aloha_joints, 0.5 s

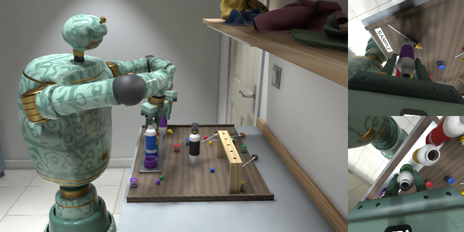R joints 112 8 -97 105 -95 91 -91, 342 47 108, -19 8 -98, 38 92 0, 37. L joints 99 75 -85 138 133 -101 -11, 327 252 97, -6 -20 -98, 97 -26 0, 48. Torso joints 302. Base. Camera 715 -1080 570, -23 92 -32, 97 24 0
[1.720, 1.318, -1.488, 2.408, 2.325, -1.771, -0.196, 0.44, 1.956, 0.137, -1.701, 1.834, -1.653, 1.584, -1.590, 0.33, 0.302, 0.000, 0.000, 0.000]

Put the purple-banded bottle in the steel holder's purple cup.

[1.719, 1.317, -1.488, 2.407, 2.324, -1.770, -0.197, 0.30, 1.956, 0.137, -1.701, 1.832, -1.653, 1.584, -1.592, 0.47, 0.302, 0.000, 0.000, 0.000]
